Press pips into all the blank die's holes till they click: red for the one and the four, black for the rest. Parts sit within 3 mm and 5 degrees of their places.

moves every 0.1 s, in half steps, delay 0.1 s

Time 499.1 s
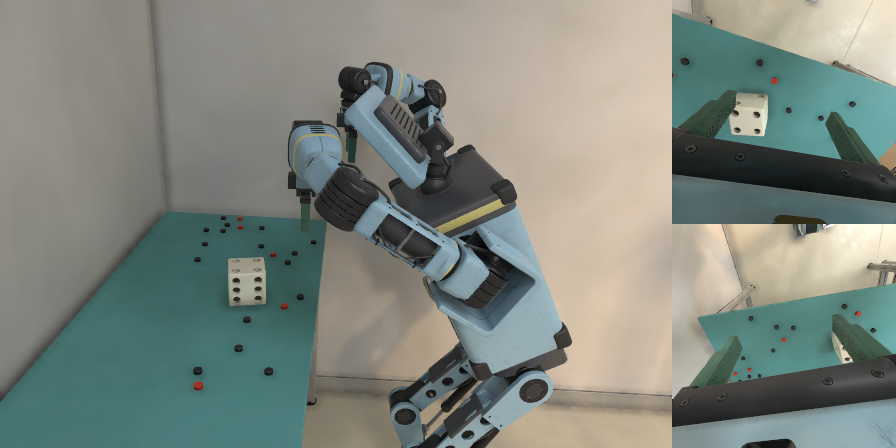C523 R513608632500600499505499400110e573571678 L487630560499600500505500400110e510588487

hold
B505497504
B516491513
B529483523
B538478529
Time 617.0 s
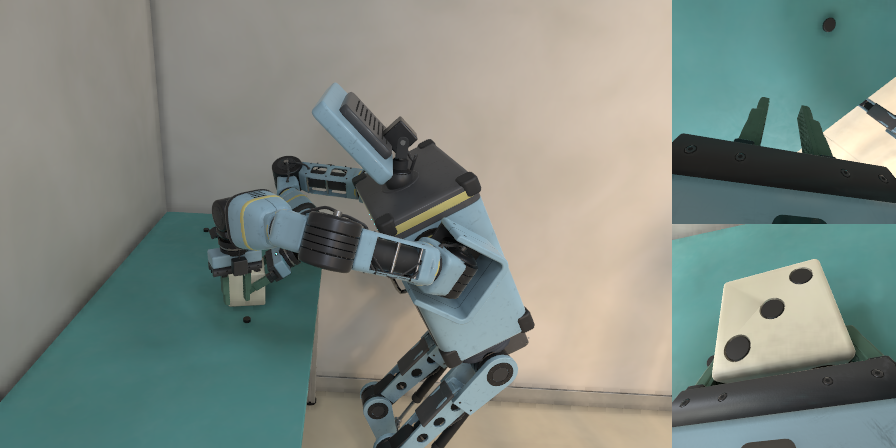C523 R444687576418555485481500598100e467631654 L451664516500600500589500545036e503599461

R500476500504500482500 L500500500
R500474500504500473500
R502472501504500469500e508458515
R504474502507500468500
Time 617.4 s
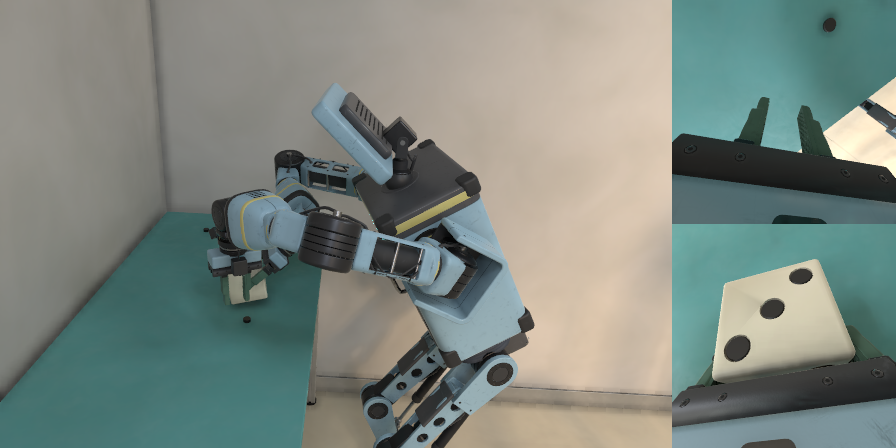C523 R444683576431572487482500598100e468624657 L450664516500600500589500545036e503599461

R502478501507500468500
R503480499507500468500
R502484501507500468500
R503486499505500467500e499486497
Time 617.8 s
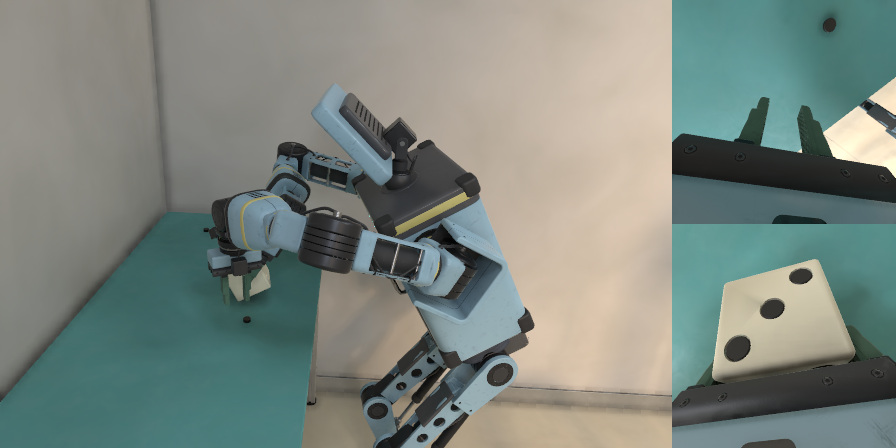C523 R444680577453588492482499598100e469620657 L450664516500600500589500545036e503599461

R500488500505500467500e498490490
R500488500507500468500e495494487
R502494501508500466500e493498483
R502494501506500465500
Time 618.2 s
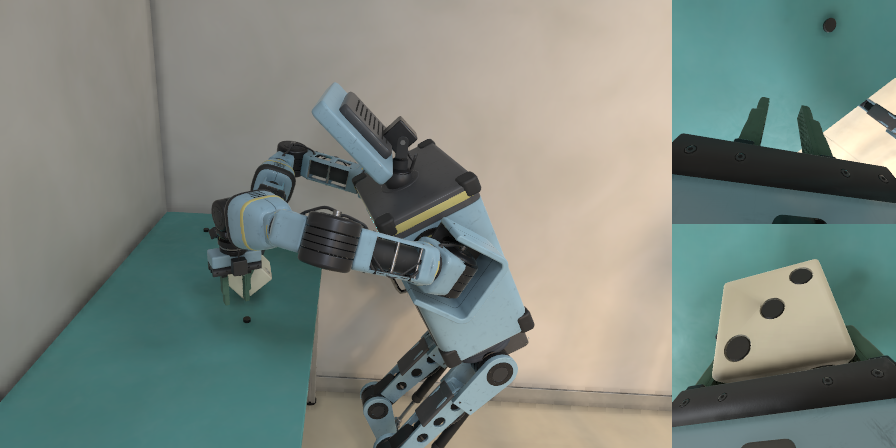C523 R445678577479598496481500598100e468619654 L450664516500600500589500545036e503599461

R502494501505500467500
R500496500507500468500
R500500500508500466500
R500502500506500465500
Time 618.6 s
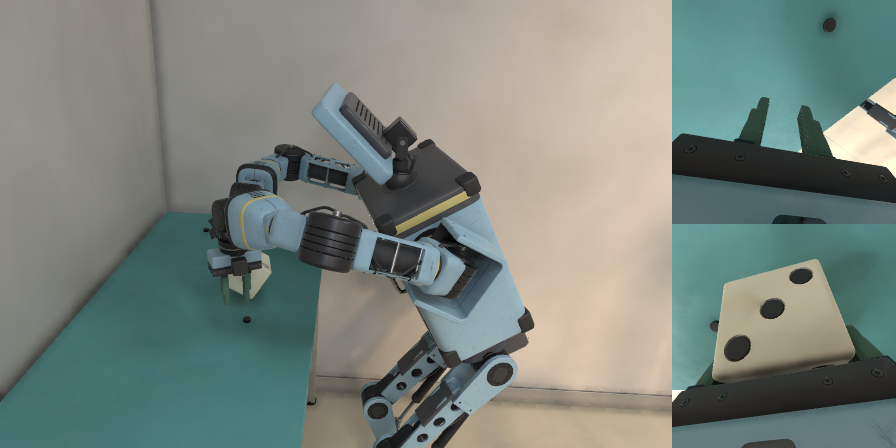C523 R445679577506600501481500598100e466621649 L450664516500600500589500545036e503599461

R501504498506500465500
R501504498507500468500
R502506501507500468500
R502508501506500465500
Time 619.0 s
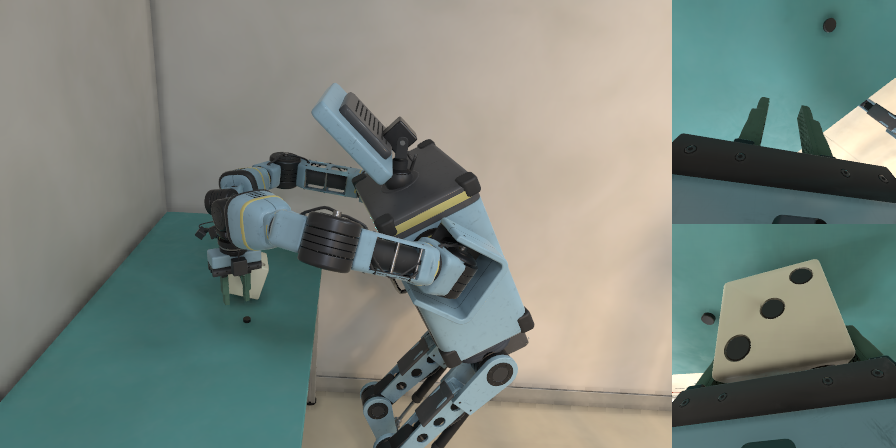C523 R445681577532595506481500598100e464625641 L450664516500600500589500545036e503599461

R500510500507500468500
R500510500507500472500e494518457
R500506500504500479500e497506470
R500502500502500487500
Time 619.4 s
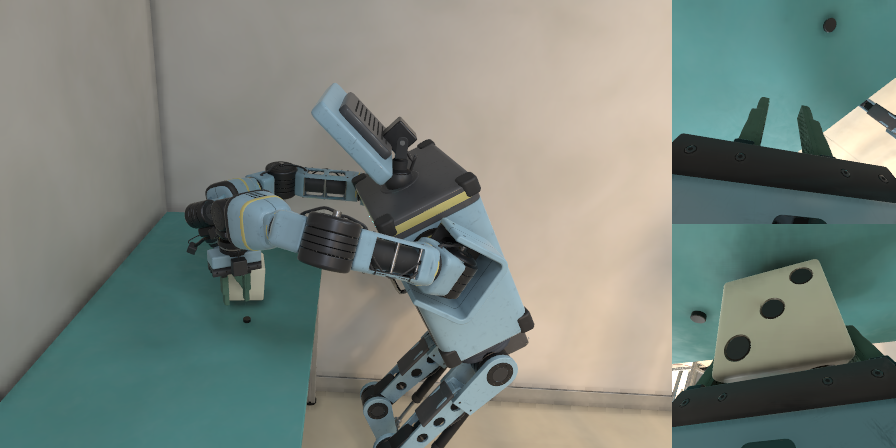C523 R445684577551585509481500598100e463630633 L450664516500600500589500545036e503599461

R500496500503500495500
hold
hold
R500504500
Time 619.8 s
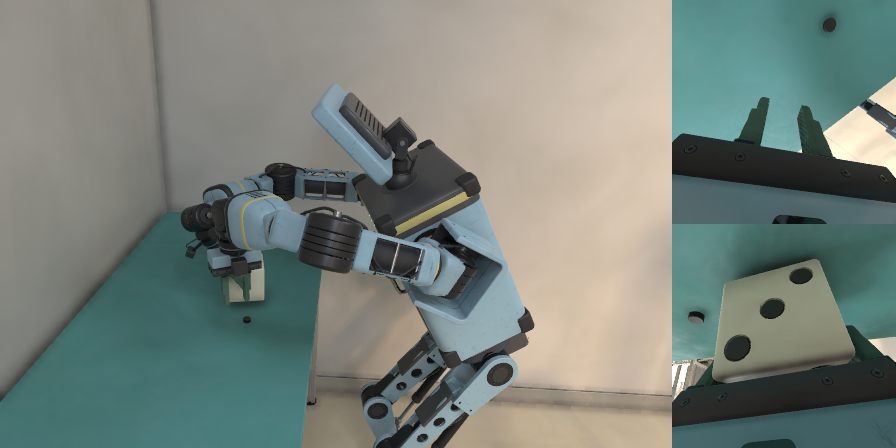C523 R445684577553584510481500598100e463630632 L450664516500600500589500545036e503599461

R499514502
R499514502
R500510500500500500510
hold
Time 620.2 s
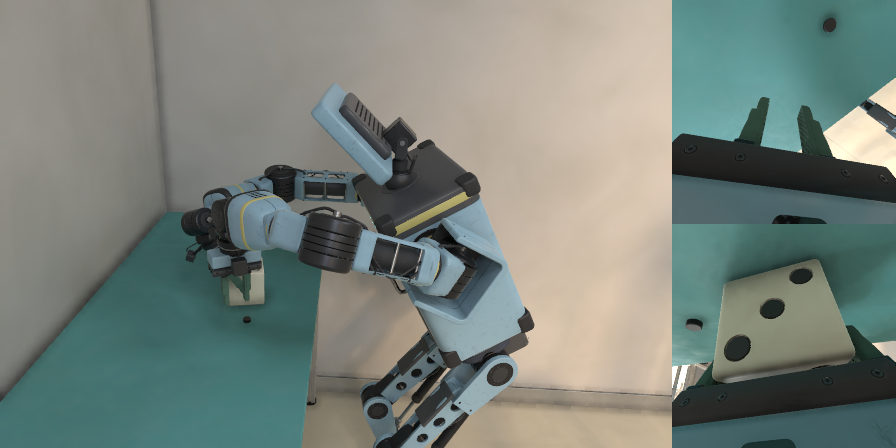C523 R445688577553584510481500598108e463631632 L450664516500600500589500545036e503599461

hold
hold
R500500500
R496486500 L500496504
R492466498e500474491 L500494513
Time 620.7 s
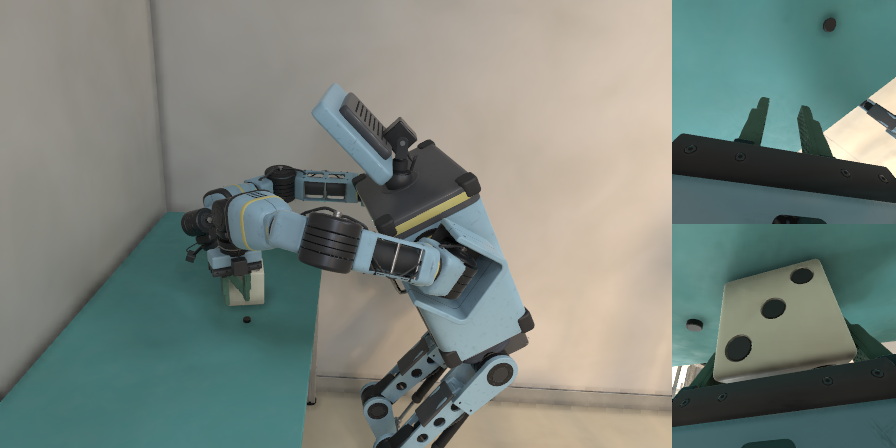C523 R445687577553584510481500598110e463631631 L451664516500600500589500545036e503599461

R484436496e503446481 L501494525
R478414500e506432479 L501496534
R494422526500500504500e509432522 L500500536
R518448554498500508500e513448573 L502506537
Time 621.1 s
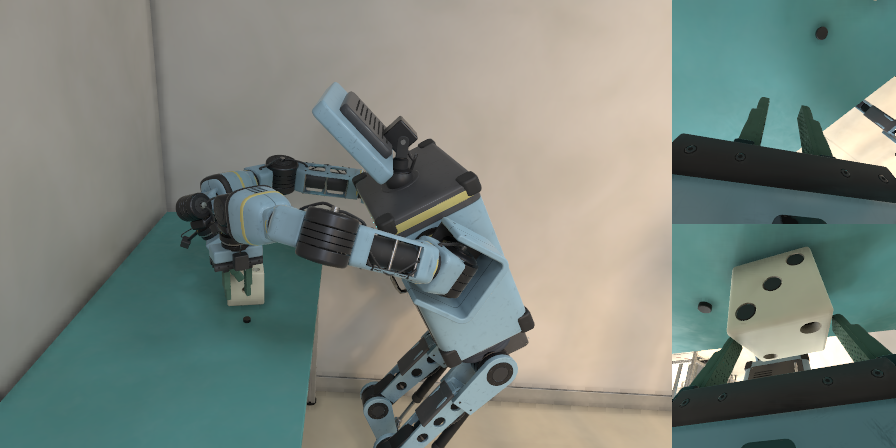C523 R441672577552585510481500598110e464618631 L451663522500600500589500545036e501598466

R535468578496500512500 L501510538
R545482589497500514460 L499514538499500502500
R548490593497500514460 L499518533
R548496593497500514460 L501520530
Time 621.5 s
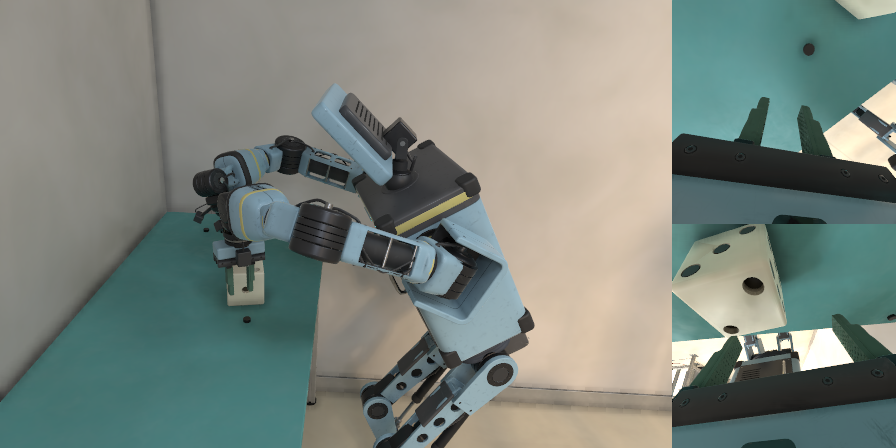C523 R449666594544589509481500598099e470611656 L451666530500600500589500545036e498599471

R547502595497500514460 L499522529
R547506595497500514460e561500606 L499526529
R545510594497500514473 L500528527
R546512592497500514500 L502528523
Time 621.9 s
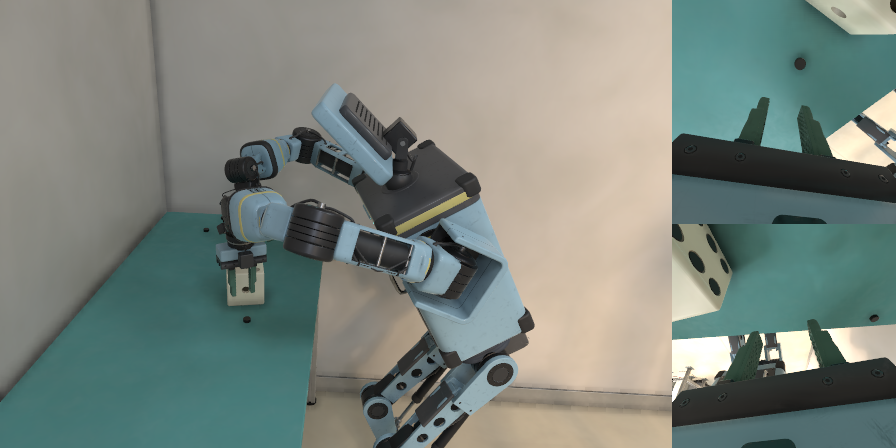C523 R460666615533594506481500598041e484612680 L451671537500600500589500545036e494601476

R547518590498500513500 L503532521
R547520590497500514500 L501532521
R544524591497500514500 L499532520e490508520
R542528590497500514500 L500534518
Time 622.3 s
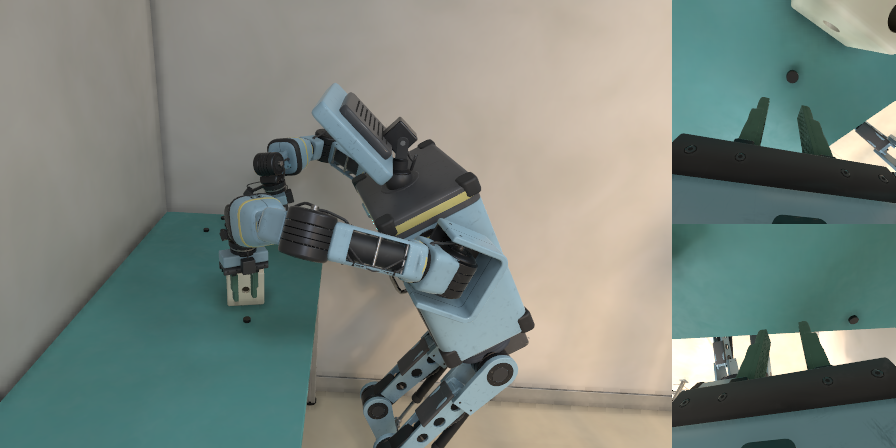C523 R470670636522597504482500598036e504620700 L451678542500600500589500545036e492604480

R544532587497500514500 L499534515
R543538584497500514500 L501536512
R541544583498500513500 L500532509
R539548579498500513500 L500530509
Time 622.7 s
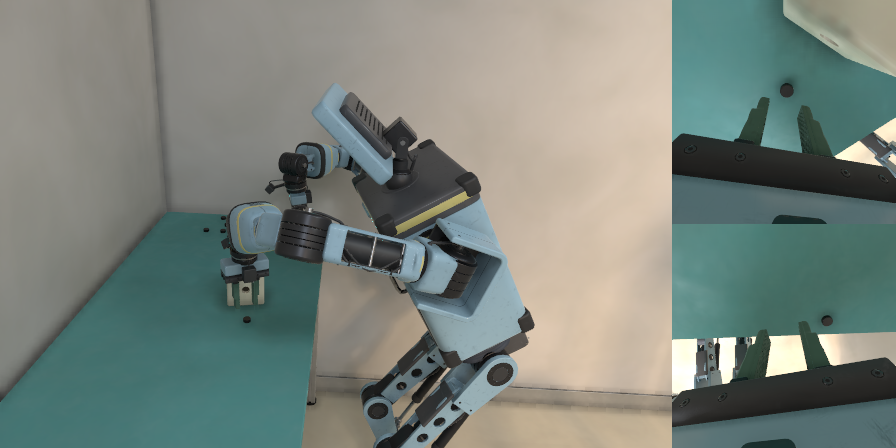C523 R480678655511599501481501598036e530633711 L451686545500600500589500545036e490608483

R534552571497500514500e616554509 L499522506
R529554559498500513500e603550500 L501514503
R519542538500500509500e569532496
R510526521500500504500e539514497
